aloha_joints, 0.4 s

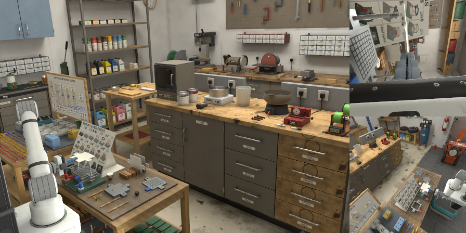R joints -72 36 140 -108 89 86, 384 309 182, 100 -1 -1, 1 1 100, 2. Torso joints 418. Base. Camera -426 -1359 954, 68 68 -29, 70 -72 -5
[-1.255, 0.636, 2.451, -1.880, 1.549, 1.508, 0.01, 0.418, 0.000, 0.000, 0.000]

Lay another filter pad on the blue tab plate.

[-1.253, 0.674, 2.454, -1.892, 1.561, 1.547, 0.00, 0.418, 0.000, 0.000, 0.000]
